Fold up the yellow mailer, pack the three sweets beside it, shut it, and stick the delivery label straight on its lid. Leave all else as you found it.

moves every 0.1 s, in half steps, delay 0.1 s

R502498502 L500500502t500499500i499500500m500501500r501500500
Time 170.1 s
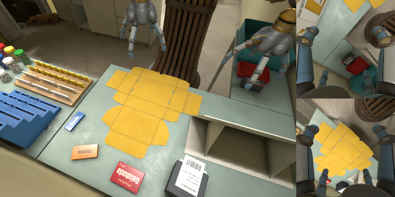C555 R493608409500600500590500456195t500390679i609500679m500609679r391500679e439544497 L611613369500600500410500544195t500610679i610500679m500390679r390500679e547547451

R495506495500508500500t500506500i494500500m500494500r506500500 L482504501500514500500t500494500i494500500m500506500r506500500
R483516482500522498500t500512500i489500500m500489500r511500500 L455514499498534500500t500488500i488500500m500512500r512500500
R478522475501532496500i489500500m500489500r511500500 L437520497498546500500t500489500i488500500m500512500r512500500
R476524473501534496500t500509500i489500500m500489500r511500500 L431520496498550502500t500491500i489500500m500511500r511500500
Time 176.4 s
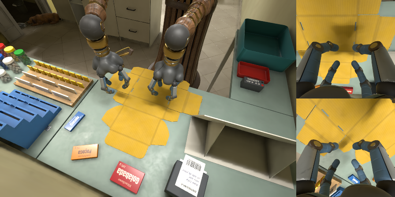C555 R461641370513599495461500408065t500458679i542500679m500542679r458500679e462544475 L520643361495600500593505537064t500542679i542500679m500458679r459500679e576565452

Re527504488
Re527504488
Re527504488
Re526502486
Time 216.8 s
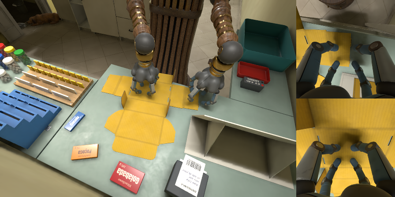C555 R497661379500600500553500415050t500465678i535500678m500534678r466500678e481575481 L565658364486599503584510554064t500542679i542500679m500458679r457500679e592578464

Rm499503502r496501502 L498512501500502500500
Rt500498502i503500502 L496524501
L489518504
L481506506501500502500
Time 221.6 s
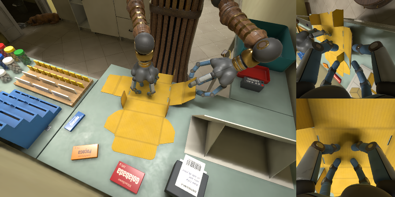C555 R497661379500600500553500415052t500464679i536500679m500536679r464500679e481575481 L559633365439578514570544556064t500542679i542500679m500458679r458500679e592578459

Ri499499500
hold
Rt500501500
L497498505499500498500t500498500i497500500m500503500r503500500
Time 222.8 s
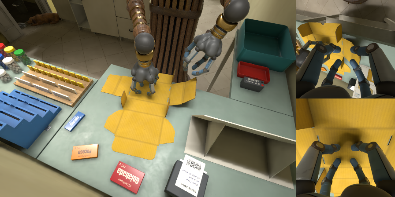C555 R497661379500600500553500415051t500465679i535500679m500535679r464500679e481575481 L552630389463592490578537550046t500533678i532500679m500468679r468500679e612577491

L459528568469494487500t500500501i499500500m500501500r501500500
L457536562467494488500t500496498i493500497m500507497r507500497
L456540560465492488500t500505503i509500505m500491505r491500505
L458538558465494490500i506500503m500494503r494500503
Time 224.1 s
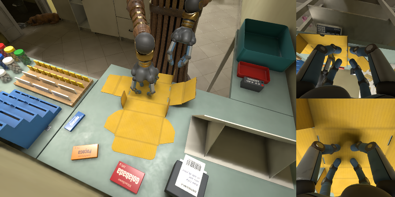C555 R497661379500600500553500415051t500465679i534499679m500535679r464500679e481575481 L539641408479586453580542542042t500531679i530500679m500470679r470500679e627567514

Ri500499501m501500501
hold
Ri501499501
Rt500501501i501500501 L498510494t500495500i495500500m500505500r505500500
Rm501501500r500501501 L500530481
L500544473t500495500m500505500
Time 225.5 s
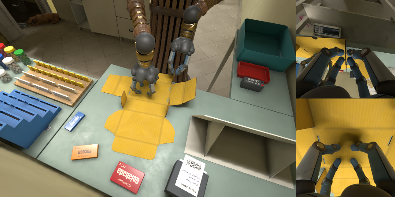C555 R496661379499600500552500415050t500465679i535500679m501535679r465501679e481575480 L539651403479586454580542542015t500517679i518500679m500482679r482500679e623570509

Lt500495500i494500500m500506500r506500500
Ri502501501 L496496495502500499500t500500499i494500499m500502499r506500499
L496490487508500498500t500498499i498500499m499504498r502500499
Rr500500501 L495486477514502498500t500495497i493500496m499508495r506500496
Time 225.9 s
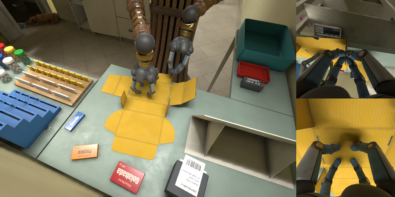C555 R497661379500600500553500415051t500465679i535499678m500535679r464500679e481575480 L537651403479586454580542542008t500514680i514500680m501486681r487500680e623570509

L492480469518502496500t500492497i491500495m499510495r508499495
L489480459522500495500
Ri502501501 L487482454525500494500m498508496r507498496
L485484448527502493500i492500495
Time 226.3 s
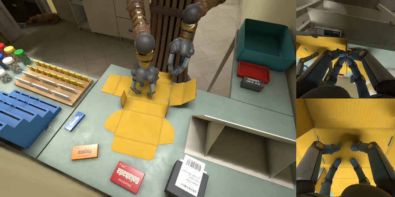C555 R497661379500600499553499415050t500465678i535501678m500535679r464500679e481575481 L536648397481592465582534547006t500513680i513500679m502488679r488501679e616574500

Rm500501501 L482490443527502493500
Ri503498502 L482500443529502493500
Rt500497502 L484510444529502493500
Ri504497502 L485518448527500493500i492501496m495509496r506500497
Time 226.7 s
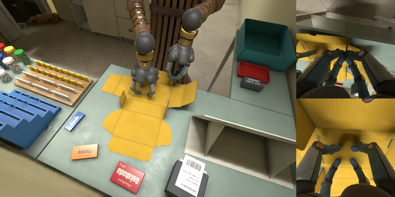C555 R497661378500600498553499415049t500467678i534502678m499535679r464500679e481575481 L534646387486598486584519551006t500513679i513500679m503487680r489500678e602578483

Rt500496502m501501500 L488522456525500494500
Rr501499500 L490524468520500496500
Ri504496502 L493522479514500498500
Rt500495502i505496502 L497516490508500498500m494509495
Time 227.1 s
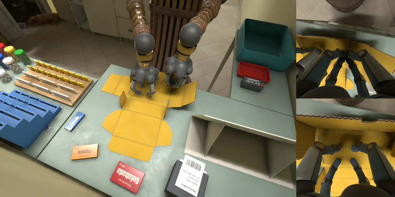C555 R496661378500600499553499415049t500467678i534502678m500535679r464500679e481575481 L532650377490599504585506552005t500512679i513500679m503487680r489500678e589578466

Rm501500500 L497510499
Rt500494502i505496502
Ri505496502r502500500 L499504503500500500500
hold
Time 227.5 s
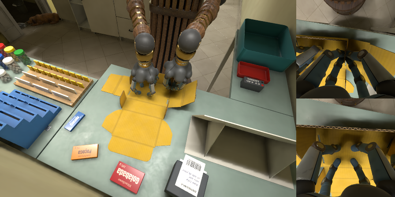C555 R497661378500600499553499415050t500466678i534501678m501536679r464500679e481575481 L531651376491599508585503552005t500512679i513499679m502487680r489500678e586578462

Ri505496502m499500500
Rt500494503 Lt500496498i494501497m496507496r505500497
Ri506496502 Lt500499499i498500499m498503498r502500499
Rt500493503 Lt500501500i501500500m500499500r499500500
Lt500502500i501500500m500499500
Lt500502500i502500500m499498500r498500500
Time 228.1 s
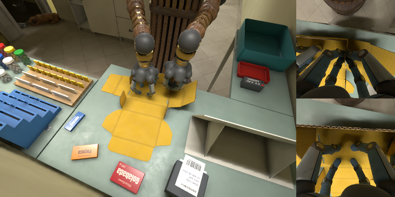C555 R497661378500600499553499415050t500466678i535499679m500536679r465500679e481575481 L531651376491599508585503552008t500513679i514499679m503486680r488500678e586578462

Rt500492503i505497503 L499502503t500502500i502500500m499498500r497500500
Lt500505500i506500500m499493500r493500500
Lt500512499i511501499m499489499r488500500
Rt500491503i505498502 Lt500515500i515501500m498486499r484500501
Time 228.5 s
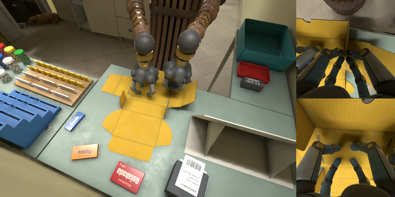C555 R497661378501600499553499415050t500466678i535499679m500536679r465500679e481575481 L531652376491599508585503552016t500517679i518499679m502482680r484500678e586578462

Lm498488499r487500501
Ri505499502 Lm499493500
Rr501501501 Li503500500
hold
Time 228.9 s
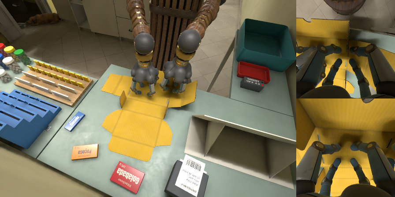C555 R497661378501600499553499415050t500466678i535499679m500536679r465500679e481575481 L531652376491599508585503552042t500531679i531500679m500470679r470500679e587578462

Rt500491504
Ri505500502 L500494500
Rt500491503r500501500 L499464490500504500500
L496434474498506501500
Rt500490503i505500502 L491430452498506501500
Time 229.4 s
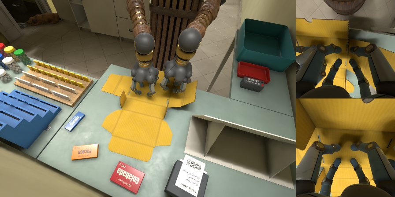C555 R497661378500600499553499415051t500466679i535499679m500536679r466500679e481575481 L531649375491599508586503551042t500531679i531500679m500470679r469500679e586578462

L486446437496504501500
Rr500501500 L482464424
Rt500490504i505501502 L479480416
L474494414503500497500
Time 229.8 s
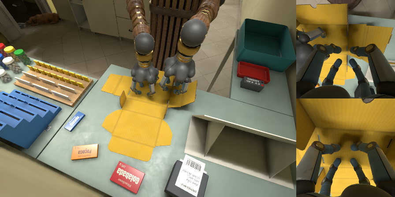C555 R497661378500600499553499415051t500465678i535499679m500536679r465500679e481575481 L528637362490599506587505549042t500531679i531500679m500470679r469500679e580575452

L473504416509500495500
Rr499501501 L474510424513500496500
L477514434515500495500
L482512449511502496500
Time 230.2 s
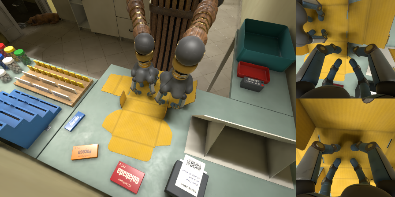C555 R497661378500600499553499415051t500465679i535499679m500536679r465500679e481575481 L523638344493599514587500549042t500531679i531500679m500470679r469500679e569566431

Ri505502503 L490504476506502498500
L499500496
hold
Rt500491503r499501500
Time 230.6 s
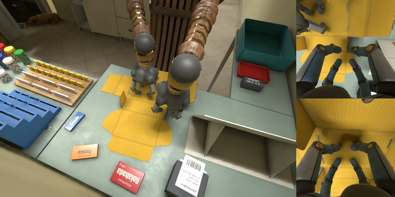C555 R497661378500600499553499415051t500465679i535499679m500536679r465500679e481575481 L521640337495598520588495548042t500531679i531500679m500470679r469500679e564558419

Ri506502502
Rr499500500 Lt500497500i499500500m500502500r502500500
L503520501t500494500i495500500m500505500r505500500
L505544503500502500500r505500500
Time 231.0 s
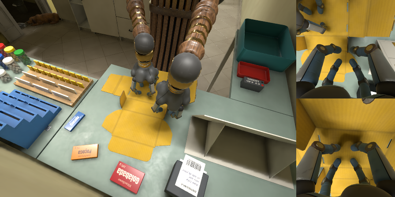C555 R497661378501600499553499415051t500465679i535500679m500536679r465501679e481575481 L521640337495598520588495548041t500531679i531500679m500470679r470500679e564559419

L506550504t500494500i495500500m500506500r506500500
L504542507t500494500i495500500m500506500r506500500
Rt500492503 L502526508t500494500i495500500m500506500r506500500
Lt500494500i495500500m500506500r506500500
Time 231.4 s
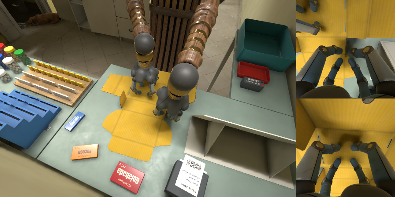C555 R497661378500600500553499415051t500465678i535500679m500536679r465501679e481575481 L522649337495598520588495547028t500523679i526500679m500476679r476500679e564558418

Rm500499500r499499501 Lt500494500i495500500m500506500r506500500
L499498503t500494500i495500500m500506500r506500500
Ri507502502 L497500503t500494499i494500499m500506499r507500499
L492500502t500494499i494500499m500507499r507500499
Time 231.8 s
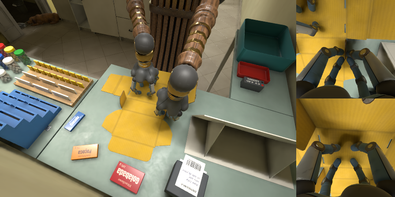C555 R497661378500600499553499415050t500465678i535500679m500535679r465500679e481575481 L522650338495598520588495547014t500516679i520500679m500482680r482500680e564558418

Li495500499m500506499r506500499
Rm500501500 L497498503t500500499i495500500m500501499
L501494508496500501500t500497498i496500498m499505497r505500497
Rt500493503i506501503 L505488517490500503500t500494496i493500495m499509494r508500494
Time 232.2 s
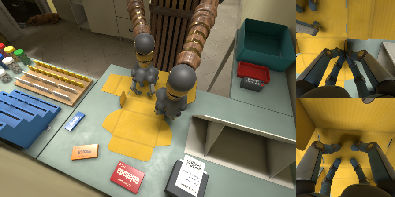C555 R497661378500600499553499415050t500465678i536500679m500535679r465501679e481575481 L521651338495598520588495547007t500513680i516500679m501486680r487500680e564558418

L509482527487500504500i494501496r508499495
L512480536483498505500m499508496
Rr499498501 L512482544481498506500i496502498
L514486550479500507500
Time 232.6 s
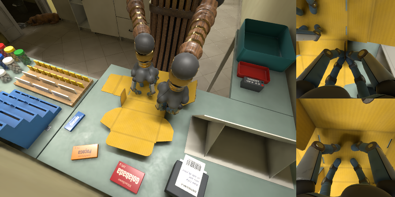C555 R497661378500600500553499415051t500465679i536500679m500536679r465500679e481575481 L522648343492599510588502548006t500512679i514499678m501487678r488500679e569566431

Ri505502502r498498501 L515494554479500507500
L514502556477498507500
Rt500494503i504503502 L514512558477498507500
L516520558477500507500t500496498i495504497m498507496
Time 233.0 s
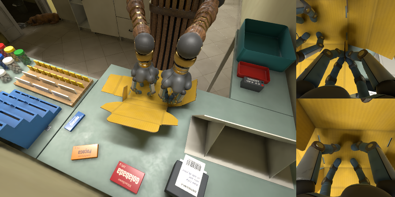C555 R497661378501600500553499415051t500465679i536499679m500536679r465501679e481575481 L525645352487599492587515547005t500511678i514498678m501487679r488500679e580575452

Rr497498501 L514526550479500507500
Rr497498501 L512530543483498505500
L510528530487498504500
Ri503502502 L506524519490500503500
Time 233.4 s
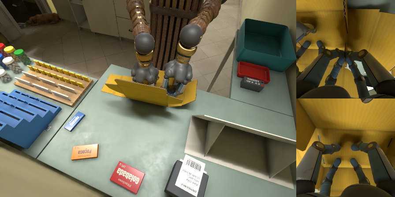C555 R497661379501600500553499415050t500465679i536500679m500536679r465500679e481575481 L528649362482595476586527544004t500511678i514499678m501487678r488500678e591579469

L503516510
Li495504497m496506497
Rt500493502
hold
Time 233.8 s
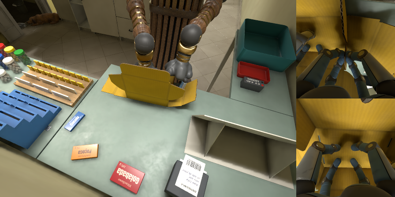C555 R497661379501600500553500415051t500465679i536500679m500536679r465500679e481575480 L529651364481594472585530543004t500511678i514499678m502488678r488500678e595579474

R499516509i502502502r497499501
R498484507
R498442507498502501500t500494502
R496406501497504499500t500502500i499500499r500501500 L499506503i495505497m495505497
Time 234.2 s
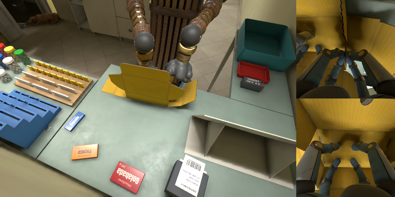C555 R497658379501600500553499415057t500459680i538501681m500536679r463499679e481575481 L529651364481594472585530543004t500511678i514499678m502488678r488500678e595579474

R495396504499504498500t500505498i498499498r502501499 L499506503500500500500
R482402510498510494500i497498498
R462412519498518488500t500503499 L501506502
R438432530495526478500
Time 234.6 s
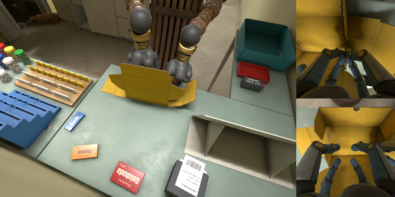C555 R494637380504600497548496412052t500464679i536500679m500536679r464500679e480576485 L529651364481594472585531543004t500511678i514499678m501488678r488500678e595579474

R419452541493532473500
R408474546496538468500
R405486543501542464500
R406500534510546465500
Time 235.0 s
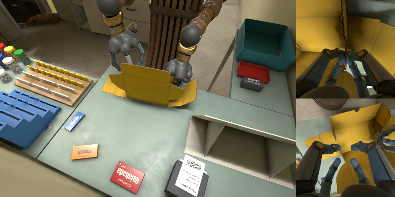C555 R477628388524597490522485404052t500464679i535500679m500536679r464500679e477578495 L529651364481594471585530543004t500511678i514499678m501487678r488500678e595579474

R412512526516548465500
R418520518521546466500
R423524516524544469500
R451516510519530479500
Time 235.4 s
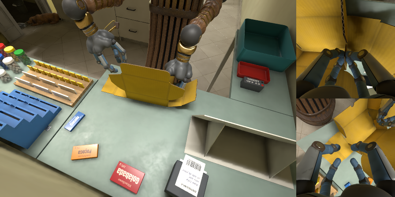C555 R459631393544589490484497401052t500465679i535500679m500536679r464500679e473578495 L529651364481594471585530543004t500511678i514499678m501488678r488500678e595579474

R483504505
hold
hold
R503500501 Lm495505498r507498496
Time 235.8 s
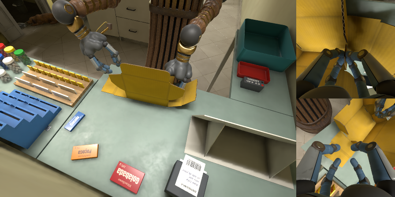C555 R455632394549586491475504403052t500465679i535500679m500536679r464500679e471577492 L528651364481594471585530543004t500511678i514499678m501488678r488500678e595579474

hold
hold
R502500499
hold
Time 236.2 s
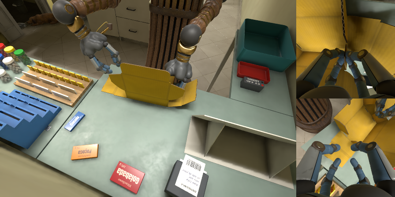C555 R455632394549587491475504403052t500465679i535500679m500536679r464500679e471577492 L528651364481594471585530543004t500511678i514499678m501488678r488500678e595579474

R503500501
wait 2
Rt500488500i506500499m500507499r506500501
Rt500477505i515500504m500514504r510500498
Rt500477504m500514504r514500494
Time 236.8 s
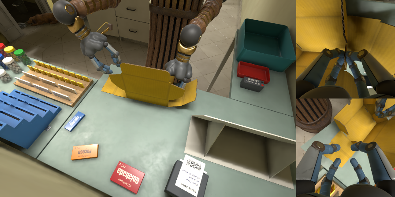C555 R455633394549587491475504403054t500463679i536500679m500536679r465500679e471577492 L528651364481594471585530543004t500511678i514499678m501488678r488500678e595579474

Rt500477502i515500503m500515503r514500494
Rt500477500i513500501m500515502r513500493
Rt500477500i512500501m500515502r513500493
Rt500477498i512500500m500515501r512500492
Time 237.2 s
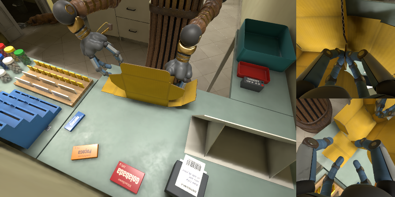C555 R455633394549587491475504403102t500432683i553500682m500554682r481500673e471577492 L528651364481594471585530543004t500511678i514499678m501488678r488500678e595579474

Rt500477496i512500500m500515501r512500492
Rt500477495i511500499m500515500r512500491
Rt500477493i511500499m500515499r511500491
Rt500482495i511500499m500515499r511500491
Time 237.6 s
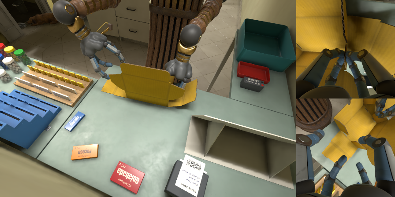C555 R455633394549587491475504403150t500403680i567500683m500572684r495500664e471577492 L528651364481594471585530543004t500511678i514499678m501488678r488500678e595579474

Rt500487495i511500498m500515498r510500490
Rt500491497i511500498m500515497r510500490
Rt500492498i510500498m500513497r509500490
Ri510500498m500513497r509500490
